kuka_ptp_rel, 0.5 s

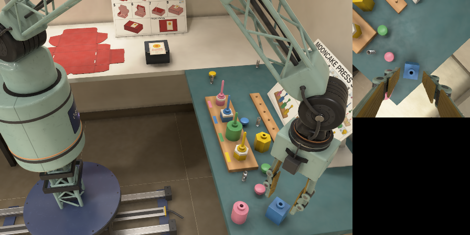R joints 35 53 82 0 45 -72, 775 -521 901, 0 0 -100, 61 -79 0, 64. Torso joints 155. Base. Camera 417 -946 1627, 10 73 -67, 99 -14 0

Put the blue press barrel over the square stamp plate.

PTP_REL {A1 -0.07, A2 2.13, A3 0.27, A4 -0.02, A5 -2.41, A6 0.09}
